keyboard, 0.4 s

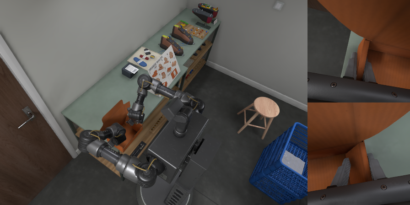R -117 1392 853, -40 83 39, 56 -12 82, 39. L -248 1413 667, -42 86 28, 56 0 83, 9. Base. Camera 1443, 5 80 60, 100 -6 0

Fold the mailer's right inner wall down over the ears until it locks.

R> d2 f3 w4 i4 l3 x10 L> x2
